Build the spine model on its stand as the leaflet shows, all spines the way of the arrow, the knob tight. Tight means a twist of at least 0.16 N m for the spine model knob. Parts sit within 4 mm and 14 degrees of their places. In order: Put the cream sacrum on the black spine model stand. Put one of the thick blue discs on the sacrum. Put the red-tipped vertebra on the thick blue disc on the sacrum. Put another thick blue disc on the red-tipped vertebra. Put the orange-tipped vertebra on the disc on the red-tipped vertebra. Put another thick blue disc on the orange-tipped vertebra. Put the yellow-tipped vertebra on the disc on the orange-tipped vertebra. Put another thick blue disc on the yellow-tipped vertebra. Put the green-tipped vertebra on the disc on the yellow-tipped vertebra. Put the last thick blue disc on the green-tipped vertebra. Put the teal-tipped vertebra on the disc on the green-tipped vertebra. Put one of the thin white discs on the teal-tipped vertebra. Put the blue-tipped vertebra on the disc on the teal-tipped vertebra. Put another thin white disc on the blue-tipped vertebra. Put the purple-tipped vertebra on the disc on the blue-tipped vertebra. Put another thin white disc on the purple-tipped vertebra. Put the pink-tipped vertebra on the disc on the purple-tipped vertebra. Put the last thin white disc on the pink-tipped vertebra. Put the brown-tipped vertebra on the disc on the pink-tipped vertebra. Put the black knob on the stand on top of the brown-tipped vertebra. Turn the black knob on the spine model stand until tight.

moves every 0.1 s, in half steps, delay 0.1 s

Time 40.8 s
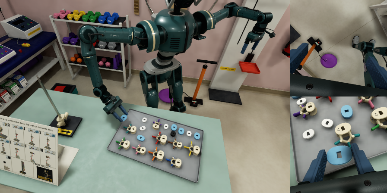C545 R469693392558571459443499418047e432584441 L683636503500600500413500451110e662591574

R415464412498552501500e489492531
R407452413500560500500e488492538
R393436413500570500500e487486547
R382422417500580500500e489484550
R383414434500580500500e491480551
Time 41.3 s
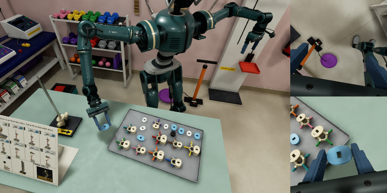C545 R444680369528571435408499460047e430581450 L683636503500600500413500451110e662591574

R388410452500580500500e495478545
R391404468499580503500e501472534
R398404485501578502500e505470526
R407404496498576501500e505474522
R417410509498572501500e503484518
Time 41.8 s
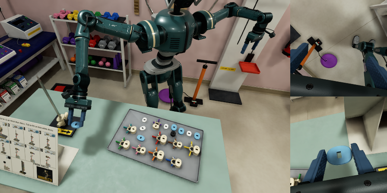C545 R417658360482570431403499524047e430575458 L683636503500600500413500451110e662591574

R426416520500566500500e501490519
R436420529500562500500e501494513
R443424535501562502500e499496509
R448428542501560502500e500500504
R455434547500558500500e499502503
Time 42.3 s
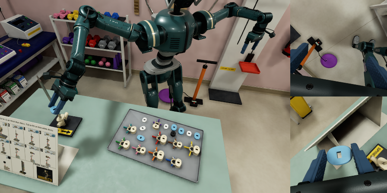C545 R398634367444570456439501579047e430572462 L684636503500600500413500451110e662591574

R463438551500554500500
R468440553500552500500e501498497
R475446554503550501500e501500497
R480452554502548499500e500500496
R485456552500542500500e501498497
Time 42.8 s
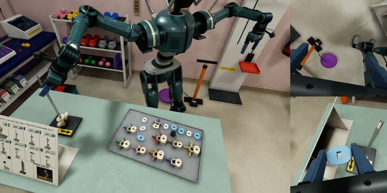C545 R389619381430570487482501598047e430572463 L683636503500600500413500451110e662591574

R490462548501538502500e501498497
R492468543501534502500e501498497
R495474535500528500500e501496497
R497480529500522500500e502496499
R499484522502516499500e502498499
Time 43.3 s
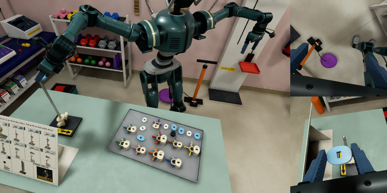C545 R387610392429570508513502599047e431571462 L683636503500600500413500451110e662591574

R501490513502508499500
hold
hold
hold
R481502501
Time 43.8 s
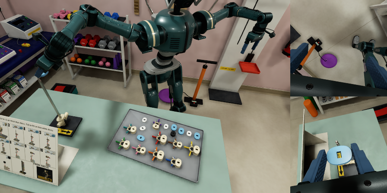C545 R387608395430571513518501598047e431571462 L683636503500600500413500451110e662591574

R464502502
R455504502
R460506502
R477510501
R493512499
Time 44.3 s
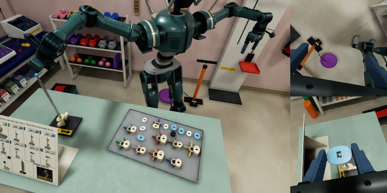C545 R378609395430571513518501598047e430572462 L683636503500600500413500451110e662591574

R500514500
R500516500
R500520500
R502524499
R502526499
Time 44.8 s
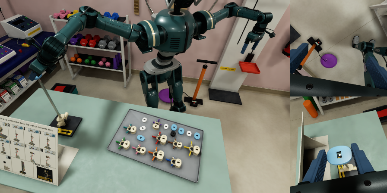C545 R378614395430570513518501598047e430573462 L683636503500600500413500451110e662591574

R500528500
R500532500
R500540500
R500560500
R500584500e492524492
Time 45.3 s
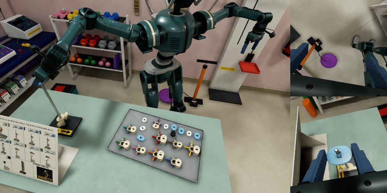C545 R378625395430570513518501598047e429575461 L684636503500600500413500451110e662591574

R500596500e492528486
R500602500e494528481
R501602497
R502602499
R501602497
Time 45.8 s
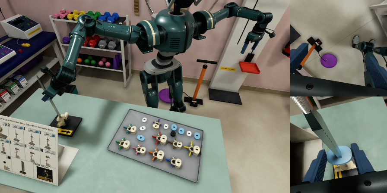C545 R378651395430570513518501598047e428582455 L684636503500600500413500451110e662591574

R499604498
R501604497
R501602497
R501598497
R501588497
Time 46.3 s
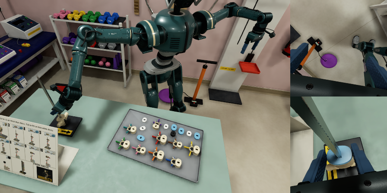C545 R378678395430570513518500598047e430592444 L684636503500600500413500451110e662591574

R501566497
R501540497
R499520498
hold
hold
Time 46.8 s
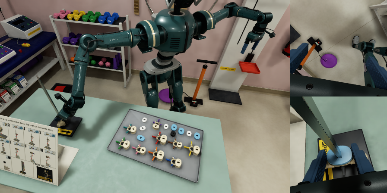C545 R378688395430570513518500598047e431597439 L684636503500600500413500451110e662591574

hold
R501502497499500498515
R501502497500500500514
hold
R499502503500500500500
R505492502
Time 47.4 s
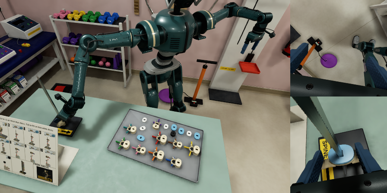C545 R378688394430570513518500598061e431597438 L684636503500600500413500451110e662591574

R518476501
R532450499
R548430499500502500500e487470540
R556430494500494500504
R560446488498478496500
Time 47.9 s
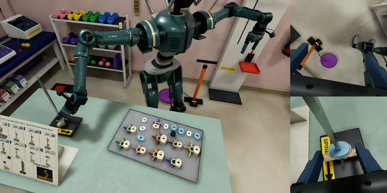C545 R386677394430570512518501598061e429590446 L684636503500600500413500451110e662591574

R561466481499462492500
R562482478502450488500
R563492475502444488500
R567494474502442488500
R573494473504442490500
